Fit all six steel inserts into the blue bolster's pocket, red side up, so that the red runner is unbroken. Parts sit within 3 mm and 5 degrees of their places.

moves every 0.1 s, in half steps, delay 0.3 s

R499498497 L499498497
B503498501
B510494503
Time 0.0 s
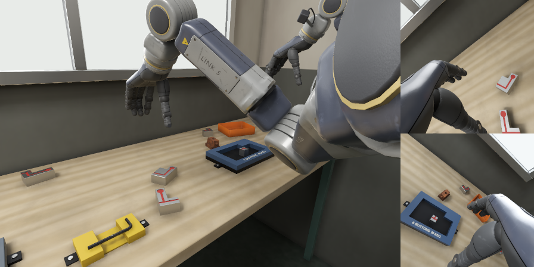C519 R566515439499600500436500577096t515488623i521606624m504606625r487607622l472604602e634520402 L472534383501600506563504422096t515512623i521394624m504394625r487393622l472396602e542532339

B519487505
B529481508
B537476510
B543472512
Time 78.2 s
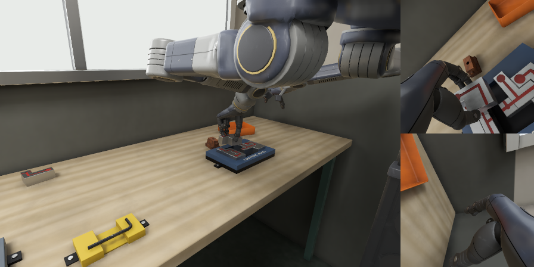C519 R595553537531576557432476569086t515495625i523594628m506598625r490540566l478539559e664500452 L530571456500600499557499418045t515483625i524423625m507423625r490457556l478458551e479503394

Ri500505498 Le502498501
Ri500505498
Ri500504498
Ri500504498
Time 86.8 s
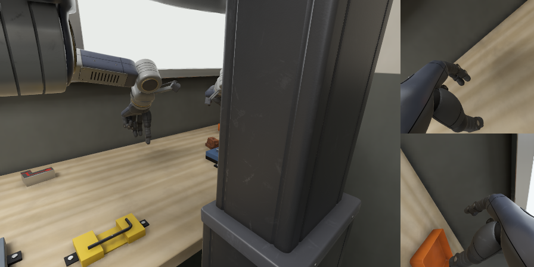C519 R519553510531576557431476569086t515495625i523594628m506598625r490540566l478539559e588500425 L449564427501600501556500417077t515499625i524407626m507407626r490460566l479461559e398499361

Ri501504498 L433510474498534509500e459482431
Ri501504498 L433510474498536509500e465480430
Ri500505498 L436510474499536507500e472478434
Ri500505498 L433510474499534507500e477480435
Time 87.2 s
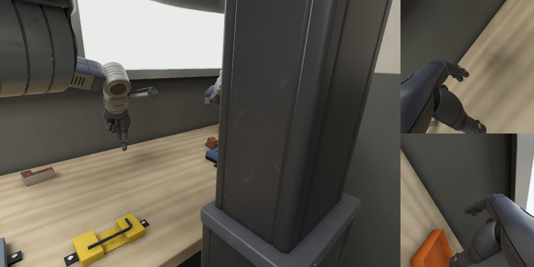C519 R518553510531576557431476569086t515495625i523594628m506598625r490540566l478539559e588500425 L434566422496600499533500405092t515507624i524399626m507400625r490460566l479461559e387496346

Ri500505498 L433510474501534508500e483478440
Ri500504498 L433510474501536508500e487474444
Ri500504498 L434510472501536508500
Ri501504498 L433510474501536508500
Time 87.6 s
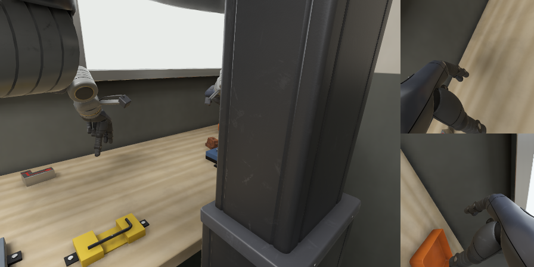C519 R519553510531576557431476569086t515495625i523594628m506598625r490540566l478539559e588500425 L419568417490599500506500400092t515507624i524399626m507400625r490460566l479461559e380491331

Ri501504498 L434510472501534508500
Ri501504498 L434510475502532510500
Ri500504498 L437512475503534508500e487556439
Ri500504498 L437512475503536508500e488594431
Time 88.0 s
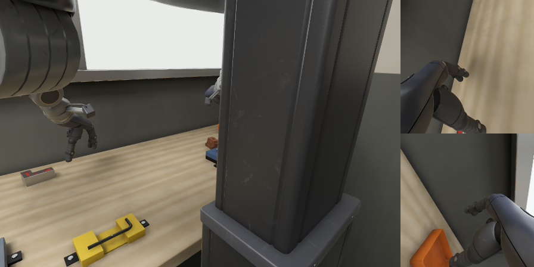C519 R519553510531576557431476569086t515495625i523594628m506598625r490540566l478539559e588500425 L405571412484599504479500402092t515507624i524399626m507400625r490460566l479461559e378485320

Ri500504498 L434512472505536507500e497588442
Ri500505498 L437512472505534507500e504576459
Ri500505498 L446508477505530507500e506560471
Ri501505498 L462506483503522505500
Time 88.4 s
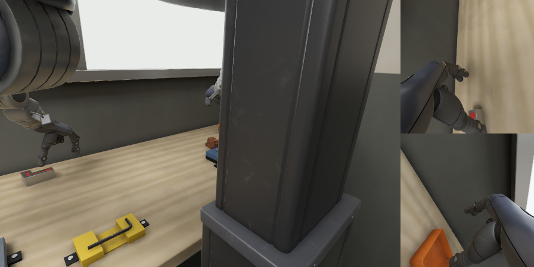C519 R519553510531576557431476569086t515495625i523594628m506598625r490540566l478539559e588500425 L390573407480597510456500410092t515507624i524399626m507400625r490460566l479461559e376495308

Ri501504498 L478504489502514504500
Ri501504498 L491502495
Ri500504498 L498500499499502502500
Ri500504498
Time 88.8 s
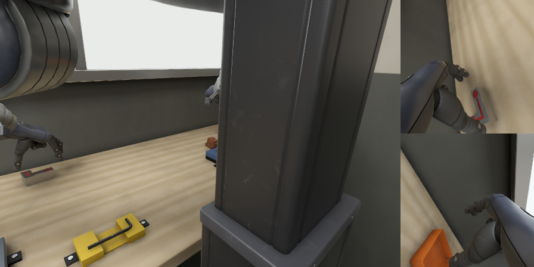C519 R518553509531576557431476569086t515495625i523594628m506598625r490540566l478539559e588500425 L378576402479596518438501422092t515507624i524399626m507400625r490460566l479461559e377507300

Ri500504498
Ri500504498 L498500499498500499500
Ri500504498 L495506503497500495500
Ri501504498 L492514509492500491500
